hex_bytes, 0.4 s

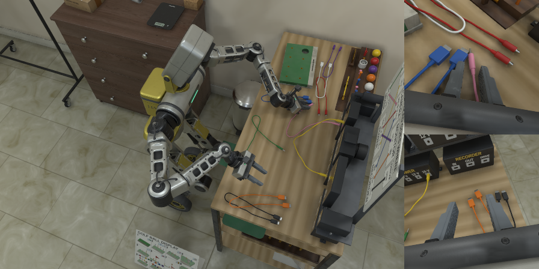R 148 1287 594, 76 57 -32, -39 0 -92, 45. L 435 1455 1075, 79 57 22, 27 0 -96, 24. Base. Camera 2292, -6 84 53, 100 7 0

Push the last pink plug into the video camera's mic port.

80080080080080080096A80880080C80880A802FF6800800800
